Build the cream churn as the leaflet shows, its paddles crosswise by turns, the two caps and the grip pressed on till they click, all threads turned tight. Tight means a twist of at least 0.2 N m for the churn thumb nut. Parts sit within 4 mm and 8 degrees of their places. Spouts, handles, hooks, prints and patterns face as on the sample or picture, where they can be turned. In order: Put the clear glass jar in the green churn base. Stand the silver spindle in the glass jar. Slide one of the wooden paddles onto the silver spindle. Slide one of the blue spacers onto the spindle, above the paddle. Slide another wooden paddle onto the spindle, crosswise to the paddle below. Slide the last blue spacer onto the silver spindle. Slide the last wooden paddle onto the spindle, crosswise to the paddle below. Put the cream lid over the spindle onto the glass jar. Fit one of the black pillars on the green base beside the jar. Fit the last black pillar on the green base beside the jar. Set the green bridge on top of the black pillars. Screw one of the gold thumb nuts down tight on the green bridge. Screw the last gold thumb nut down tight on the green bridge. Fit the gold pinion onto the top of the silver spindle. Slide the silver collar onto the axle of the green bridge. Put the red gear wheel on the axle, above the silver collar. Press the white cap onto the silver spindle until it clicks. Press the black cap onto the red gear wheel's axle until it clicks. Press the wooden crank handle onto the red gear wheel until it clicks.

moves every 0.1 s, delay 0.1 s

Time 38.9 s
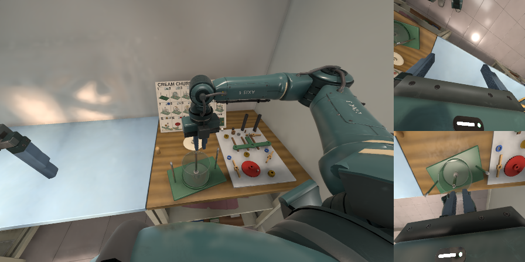C541 R504590332500600499597500523016e579534331 L421556279500600501409501458110e372522224

R504487501501492501500
R509490503502482502500
R514497504502471503500
R517503505502464504500
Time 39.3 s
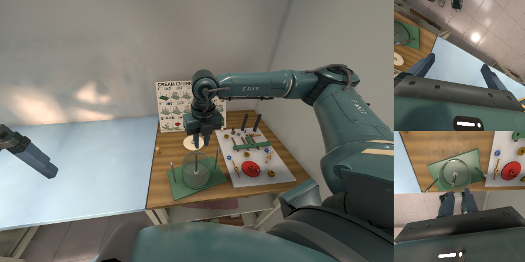C541 R506586332499600501594501535025e581533330 L421556279500600501409501458110e373522224

R518507505503462505500
R518509505503462505500
R518509505503462505500
R518509505503461505500
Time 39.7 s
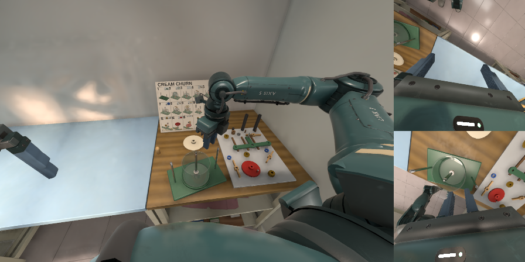C541 R512588334492600502568504573025e592537324 L421556279500600501409501458110e372522224

R518509505503461504500
R518509504503461504500
R518508504503462504500
R518508503501462505500
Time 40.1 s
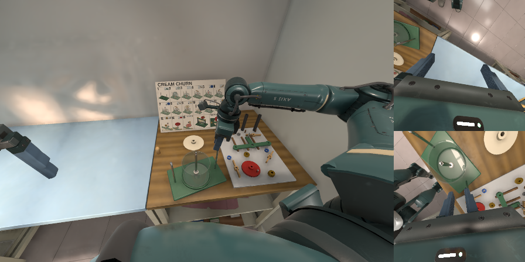C541 R520592336485599500520503598025e602540318 L421556279500600501409501458110e372522224

R519508503499461504500
R519509503497462504500
R519509502496462503500e505500496
R520509502496461503500e501499500
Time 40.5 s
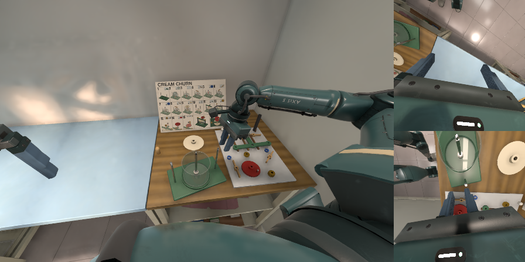C541 R529596337481597489460503591025e607542312 L421556279500600501409501458110e372522224

R520508502496461503500 L500500500
R521509503496462503500
R521511503496461503500
R522514503496461503500
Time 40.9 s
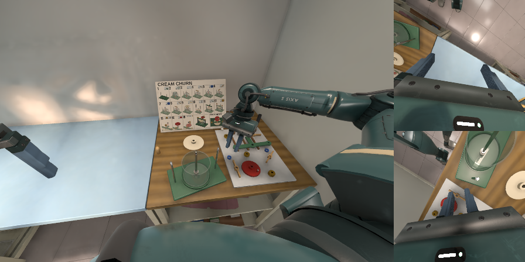C541 R537599338486596474418504557025e607542312 L421556279500600501409501458110e373522224

R521517503496462503500
R519524503496465503500
R516530502496471502500
R511532502498481501500
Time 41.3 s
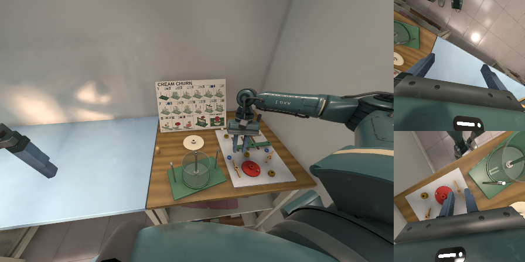C541 R545605339497594465401502513025e605544314 L421556279500600501409501458110e373522224

R505532501500490501500
R502532500e495505504
R501530500
R500526500500500500500
